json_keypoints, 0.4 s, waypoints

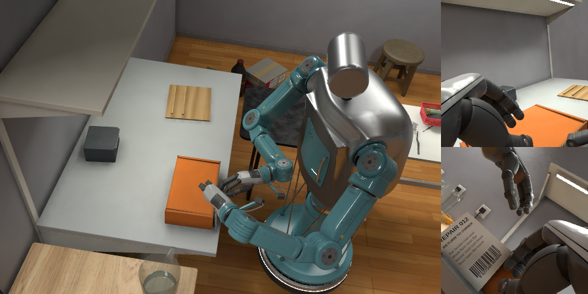R 499 68 852, 73 3 -68, 68 3 73, 13, tips 15 33 124, 21 60 125, 4 61 126. L 563 121 952, -20 -69 -70, -70 60 -39, 22, tips 15 -28 125, 22 -66 125, 4 -65 125. Base. Camera 862 918 2054, -24 -65 -73, -96 25 10
{"right": {"points": [411.0, 65.1, 933.6, 488.0, 67.8, 840.1, 510.4, 68.7, 864.4], "thumb": [15.0, 32.6, 123.9], "index": [20.9, 60.3, 125.3], "middle": [4.1, 61.1, 125.7]}, "left": {"points": [586.6, 203.5, 1035.7, 548.0, 133.7, 943.5, 577.6, 108.3, 960.1], "thumb": [14.8, -28.0, 124.7], "index": [21.5, -65.7, 125.2], "middle": [4.3, -65.2, 125.2]}, "base": [0.0, 0.0, 0.000]}

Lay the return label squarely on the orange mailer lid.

{"right": {"points": [411.1, 65.2, 933.6, 488.3, 67.8, 840.4, 510.1, 68.7, 864.0], "thumb": [15.1, 32.5, 123.9], "middle": [3.9, 60.8, 125.4]}, "left": {"points": [605.7, 287.0, 983.8, 551.7, 195.3, 924.4, 590.4, 178.9, 929.6], "thumb": [14.6, -28.1, 124.7], "index": [21.6, -65.6, 125.2], "middle": [4.2, -65.2, 125.2]}}
